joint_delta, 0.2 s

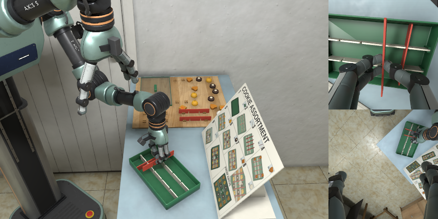R joints 110 -21 5 8 -114 -67, 624 -11 1378, 0 0 -100, 0 100 0, 126, tips 0 -75 146, 12 74 147, -12 74 147. L joints 26 0 78 5 -99 -15, 577 217 921, 9 -9 -99, -96 27 -11, 0, tips 0 7 144, 12 -7 146, -12 -6 146. Torso joints 831. Base. Camera 1030 -353 1741, -47 62 -63, 80 60 0

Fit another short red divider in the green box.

R501500498501501500500 L505495490496506483500t500480488i500517492m500518491 B500500500
